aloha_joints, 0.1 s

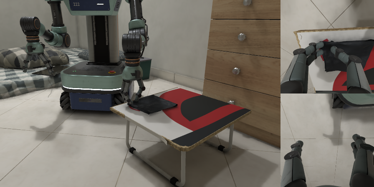R joints -13 0 128 0 -115 -90, 328 -238 297, 0 0 -100, 0 100 0, 126, tips 0 -75 146, 12 74 147, -12 74 147. L joints 22 8 75 7 -98 -51, 530 303 236, -1 1 -100, -66 75 2, 18, tips 0 18 145, 12 -17 147, -12 -17 147. Torso joints 194. Camera 1352 424 559, -94 -10 -34, -11 99 0
[0.383, 0.146, 1.314, 0.126, -1.711, -0.894, 0.14, 0.000, 0.018, 0.145, 0.012, -0.017, 0.147, -0.012, -0.017, 0.147, -0.222, 0.002, 2.235, 0.002, -2.008, -1.569, 1.00, 0.000, -0.075, 0.146, 0.012, 0.074, 0.147, -0.012, 0.074, 0.147, 0.194]

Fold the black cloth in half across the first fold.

[0.389, 0.140, 1.268, 0.115, -1.677, -0.907, 0.15, 0.000, 0.018, 0.145, 0.012, -0.018, 0.147, -0.012, -0.018, 0.147, -0.222, 0.002, 2.235, 0.002, -2.008, -1.569, 1.00, 0.000, -0.075, 0.146, 0.012, 0.074, 0.147, -0.012, 0.074, 0.147, 0.194]
